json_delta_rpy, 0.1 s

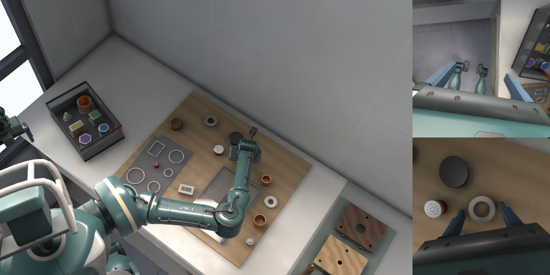R 67 -723 826, 24 -22 -95, -67 -75 0, 74. L 463 -41 1028, 0 0 -100, 0 -100 0, 110. Base. Camera -497 -93 2386, 40 -31 -86, -58 -81 3

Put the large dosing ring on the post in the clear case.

{"right": {"grip": 0.51}}
